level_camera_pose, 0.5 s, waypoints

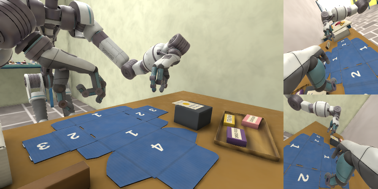R -160 144 451, 14 98 10, 85 -17 50, 40, tips 23 16 146, 22 99 146, 8 54 93. L 77 144 688, -11 98 -15, 49 18 85, 40, tips 22 -17 146, 22 -99 146, 8 -55 93. Base. Camera 276, 1 24 97, 100 -4 0
R460536363514598510585483550040t500500500i500500500m500500500 L519536422489598485549518585040t500500500i500500500m500500500 B500500500

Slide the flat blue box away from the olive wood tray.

R463553359514598514569480569040t500501499m500500501 L518554415485598485567521571040t500500499m500500498 B501500500
